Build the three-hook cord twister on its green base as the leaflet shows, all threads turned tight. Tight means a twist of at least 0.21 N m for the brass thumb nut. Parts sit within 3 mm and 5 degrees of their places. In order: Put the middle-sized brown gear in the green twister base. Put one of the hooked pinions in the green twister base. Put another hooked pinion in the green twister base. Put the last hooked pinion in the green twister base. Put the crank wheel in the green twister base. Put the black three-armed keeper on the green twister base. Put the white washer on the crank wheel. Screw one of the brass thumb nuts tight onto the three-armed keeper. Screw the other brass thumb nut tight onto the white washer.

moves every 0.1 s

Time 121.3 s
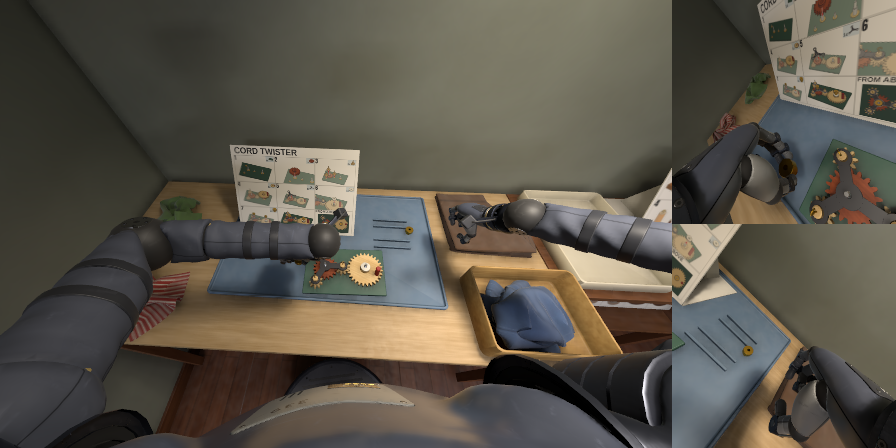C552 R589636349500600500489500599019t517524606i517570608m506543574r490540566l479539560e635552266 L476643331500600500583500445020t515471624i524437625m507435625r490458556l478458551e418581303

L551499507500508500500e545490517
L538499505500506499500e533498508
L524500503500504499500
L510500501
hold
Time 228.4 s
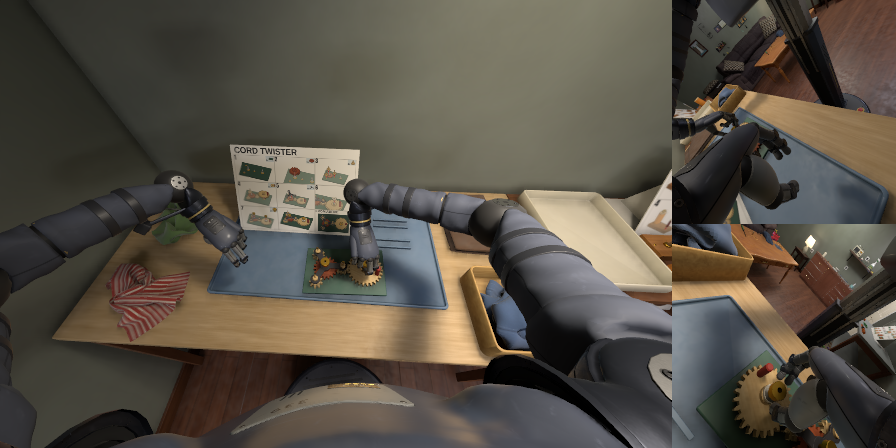C552 R523652332498600499531500405033t515523624i524571625m506571625r490540566l479539560e576584317 L429635328500600500416500555038t515479624i524427626m506426625r490459566l479461560e377568277

R500503500501479499500e487490508
R500501500500492499500
hold
R501500500
hold
hold
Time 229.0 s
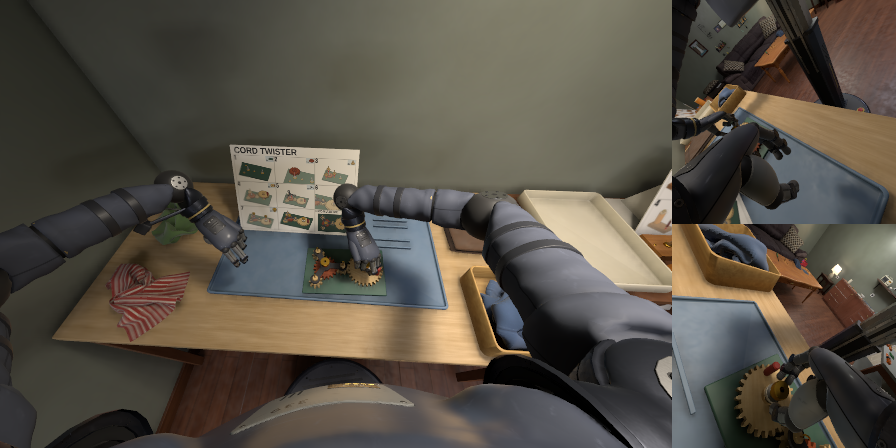C552 R523653332499600499548500412033t515523624i524571625m506571625r490540566l479539560e573581319 L428635328500600500416500555038t515479624i524427626m506426625r490459566l479461560e377568277

Rt500505500i500494500m500495500
R500500500500501500500t500506500
Rt500506499i499497499m500498499r500500499l500500499
R500500500500501500500t501512497i499494498m500495498r500500497l500500498
R500500500500502500500t502518494i498491497m500492497l501500497
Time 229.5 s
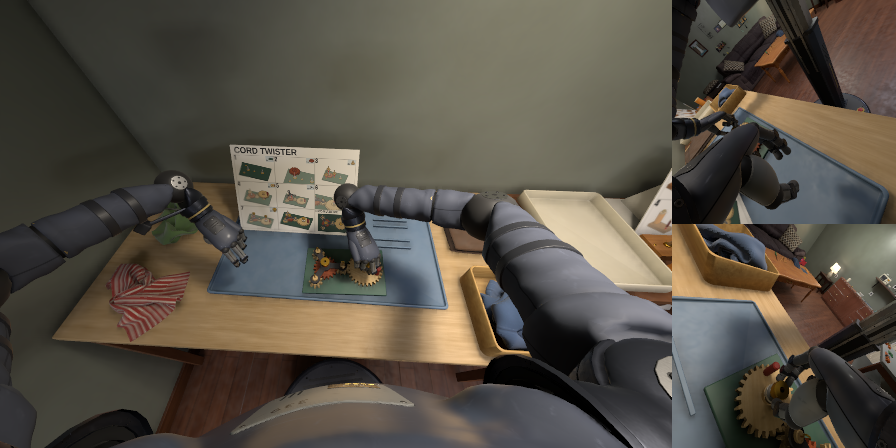C552 R523653332499600499547500412022t515529623i524566625m506566624r490540564l479539558e573581319 L428635328500600500416500555038t515479624i524427626m506426625r490459566l479461560e377568277

R500500500500503500500i499490498r500500497
R500499500500505500500t502517495m500492498r500500497l501501497
R500499500500509500500i499490497r500500497
R500500500501519500500t501517495i498489497m499491497r500500497l500500498
R500500500501529500500t502518495r500500497l500500498
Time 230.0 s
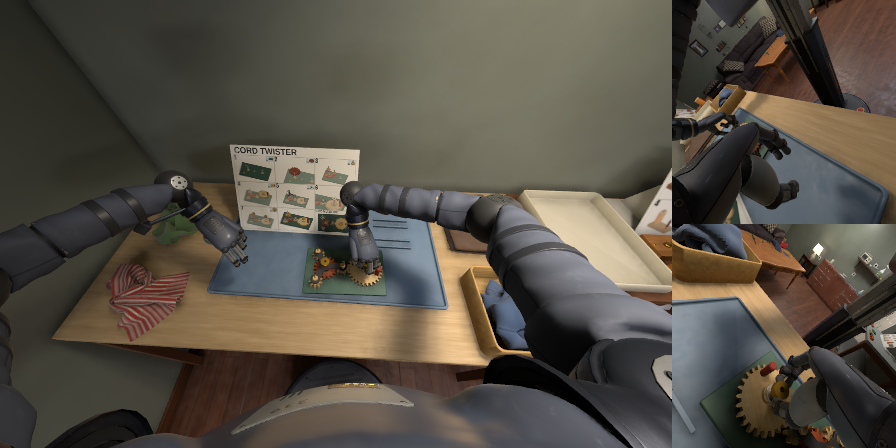C552 R523653333500600500525500403020t514530623i524565625m506565624r490540560l479539555e575582318 L428635328500600500416500555038t515479624i524427626m506426625r490459566l479461560e377568277

R500500499500540500500
R500500499500550501500r500501497l500501498e534505485
R500500500500554501500
R500500500500554500500
R500500500500554500500r500501499l500501499e542501474
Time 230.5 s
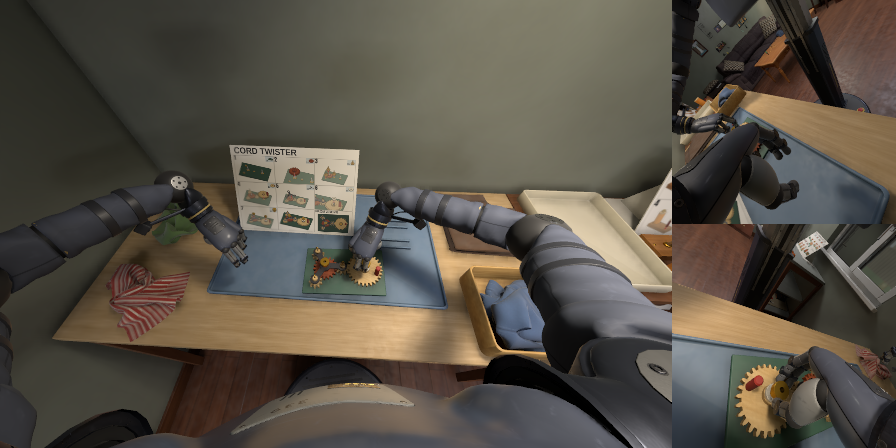C552 R523654333500600500435501424020t515530624i524565625m506564624r490541557l479540552e593586308 L428635328500600500416500555038t515479624i524427626m506426625r490459566l479461560e377568277

R500500500500554501500
R500500500500552501500
R500500500501550500500t502519494r499501499l500501499
R500500500501547500500
R499500499500544501500e518505476
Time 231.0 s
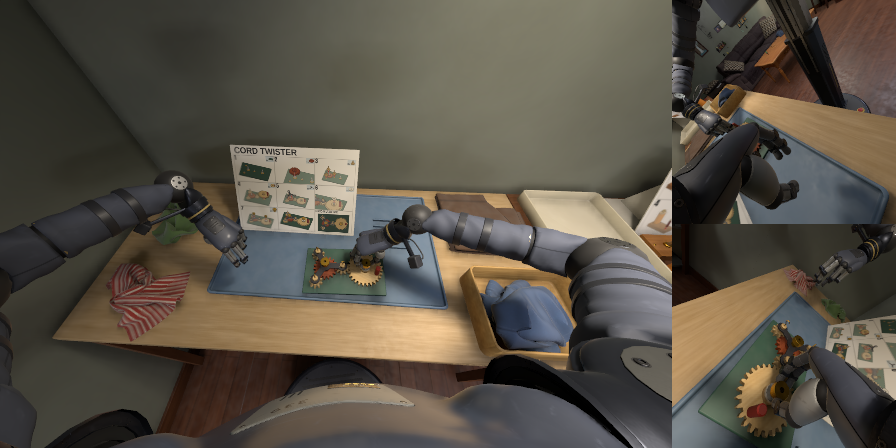C552 R524653332501600501400501509020t514530624i524565625m506564624r490542556l478542551e612584294 L428635328500600500416500555038t515479624i524427626m506426625r490459566l479461560e377568277

R499500499500542501500e510522470
R499500499500542500500e501536465
R499500500500543500500e491546461
R500500500500544500500e483546464
R500500500500543500500
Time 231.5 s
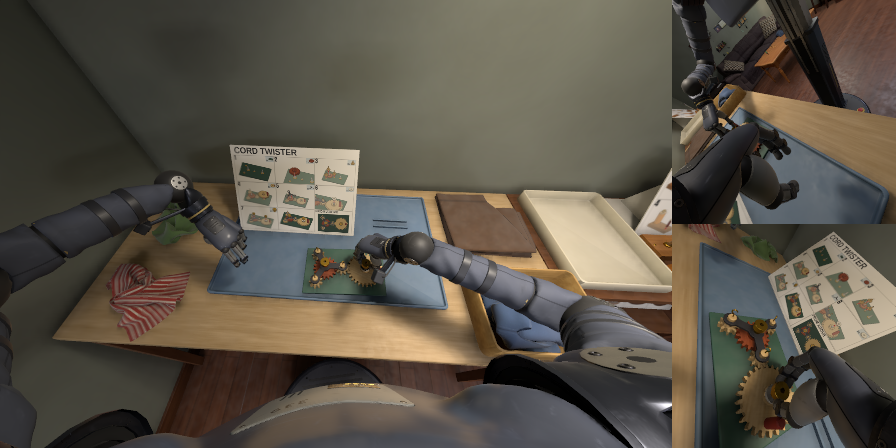C552 R524653332500600500438500578020t512530624i524564625m506565624r490542556l478542551e611602276 L428635328500600500416500555038t515479624i524427626m506426625r490459566l479461560e377568277

R500500501500540499500t506519494r500501500
R500500500500536499500
R501500500500531499500
R501500500500527499500
R501500500500523499500t509519494
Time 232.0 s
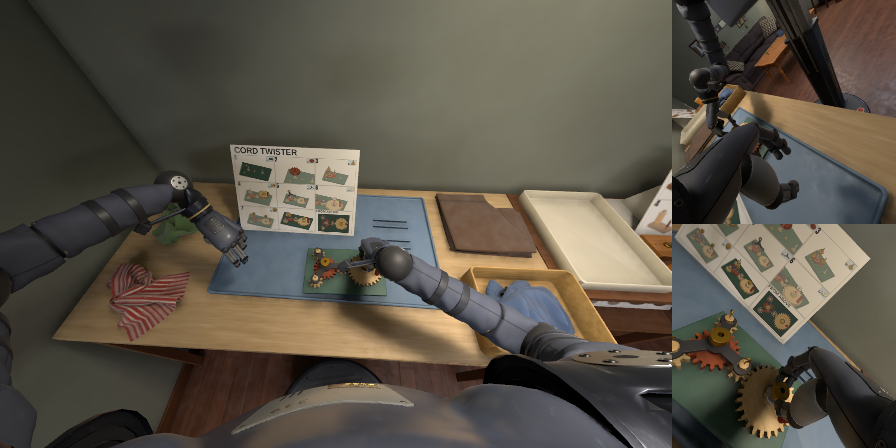C552 R523653332499600500493500600019t510530623i524564625m506565625r490543556l478542551e597617268 L429635328500600500416500555038t515479624i524427626m506426625r490459566l479461560e377568277

R501500500500519499500
R502500500500515499500
R500500499500510499500t511519494
R499500499500505499500
hold
